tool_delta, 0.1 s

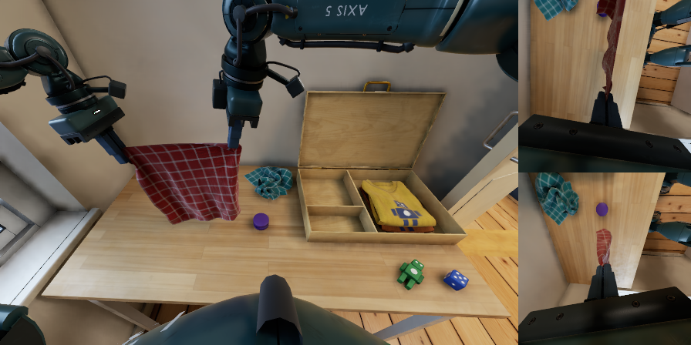R -52 213 335, -22 97 10, 19 15 -97, 1. L -312 269 353, 21 98 -2, -12 1 -99, 2. Base. Head 4 42. Camera 1319, 0 67 74, 100 0 0

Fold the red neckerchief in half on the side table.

R499506504498500496499 L496504480500494499498 B500500500 E500500
